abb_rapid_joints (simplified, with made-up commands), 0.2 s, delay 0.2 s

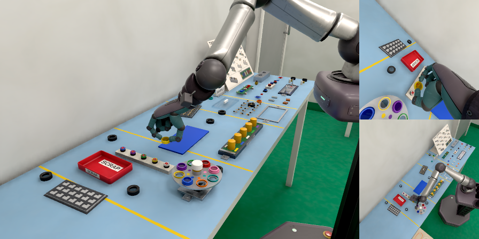R joints 3 65 54 91 73 -59 -75, 600 255 127, 4 -1 -100, 99 -16 4, 11, tips 18 28 107, 18 64 109, 7 44 64, -10 42 56, -22 42 51. Torso joints 759. Base. Camera 420 962 517, 18 -90 -41, -98 -19 0
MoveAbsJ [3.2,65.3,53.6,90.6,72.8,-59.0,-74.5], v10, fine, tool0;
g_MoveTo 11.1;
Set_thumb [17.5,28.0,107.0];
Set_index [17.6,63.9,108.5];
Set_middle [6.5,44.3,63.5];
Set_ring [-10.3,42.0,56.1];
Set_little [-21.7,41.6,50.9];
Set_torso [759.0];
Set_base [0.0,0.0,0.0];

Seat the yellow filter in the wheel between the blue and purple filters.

MoveAbsJ [-6.2,69.4,51.8,90.8,70.6,-64.2,-64.4], v200, fine, tool0;
g_MoveTo 0.0;
Set_thumb [17.4,32.1,104.7];
Set_index [18.7,57.5,105.9];
Set_middle [6.5,43.9,63.6];
Set_ring [-10.1,41.9,56.5];
Set_little [-21.1,41.0,51.1];
